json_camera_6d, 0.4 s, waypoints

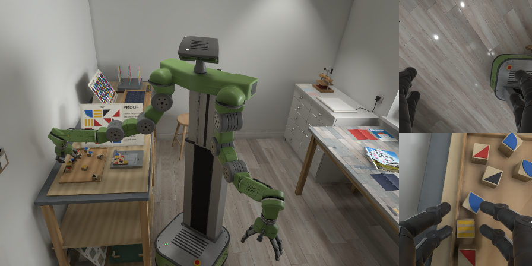R -804 155 1691, -16 56 81, 96 -10 25, 37, tips 18 -27 146, 18 27 147, -18 27 147, -18 -27 146. L 254 462 1131, -5 86 50, -84 -31 44, 126, tips 18 74 147, 18 -74 147, -18 -74 147, -18 74 147. Base. Camera 1094, 5 -86 -50
{"right": {"position": [-0.804, 0.155, 1.691], "rotation": [-0.218, -0.821, 0.527, 0.963, -0.095, 0.250], "gripper": 0.037, "thumb": [0.018, -0.027, 0.146], "index": [0.018, 0.027, 0.147], "middle": [-0.018, 0.027, 0.147], "ring": [-0.018, -0.027, 0.146]}, "left": {"position": [0.254, 0.462, 1.131], "rotation": [-0.535, 0.402, -0.743, -0.843, -0.308, 0.440], "gripper": 0.126, "thumb": [0.018, 0.074, 0.147], "index": [0.018, -0.074, 0.147], "middle": [-0.018, -0.074, 0.147], "ring": [-0.018, 0.074, 0.147]}, "base": [0.000, 0.000, 0.000]}

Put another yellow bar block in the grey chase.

{"right": {"position": [-0.805, 0.177, 1.705], "rotation": [-0.218, -0.821, 0.528, 0.963, -0.093, 0.252], "gripper": 0.032, "thumb": [0.018, -0.023, 0.146], "index": [0.018, 0.023, 0.147], "middle": [-0.018, 0.023, 0.147], "ring": [-0.018, -0.024, 0.146]}, "left": {"position": [0.254, 0.461, 1.131], "rotation": [-0.534, 0.401, -0.744, -0.844, -0.309, 0.440], "gripper": 0.126, "thumb": [0.018, 0.074, 0.147], "index": [0.018, -0.074, 0.147], "middle": [-0.018, -0.074, 0.147], "ring": [-0.018, 0.074, 0.147]}, "base": [0.000, 0.000, 0.000]}
